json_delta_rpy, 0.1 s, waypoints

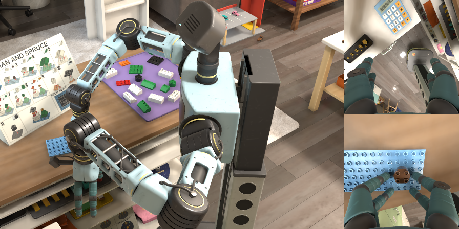R 477 -166 25, -3 -2 -100, -94 -34 3, 44, tips 19 -31 130, 19 29 131, -19 25 129, -19 -24 129. L 369 324 287, 0 0 -100, 0 -100 0, 112, tips 19 66 131, 19 -66 131, -19 -66 131, -19 66 131. Base. Camera 178 1147 1231, -2 -78 -63, -100 0 3

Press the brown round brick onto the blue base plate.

{"right": {"position": {"x": 0.2, "y": 0.0, "z": -0.4}, "rotation": {"roll": 0.3, "pitch": -0.3, "yaw": 0.3}, "grip": 0.36, "thumb": {"thumb_x": 0.0, "thumb_y": 3.0, "thumb_z": 0.9}, "index": {"index_x": 0.0, "index_y": -0.6, "index_z": 0.0}, "middle": {"middle_x": 0.0, "middle_y": 4.1, "middle_z": 1.4}, "ring": {"ring_x": 0.0, "ring_y": -5.1, "ring_z": 1.7}}, "left": {"position": {"x": 0.2, "y": 0.1, "z": -0.2}, "rotation": {"roll": 0.0, "pitch": -0.1, "yaw": 0.0}}, "base": {"forward": -0.1, "left": -0.2, "turn_left": 0.0}}
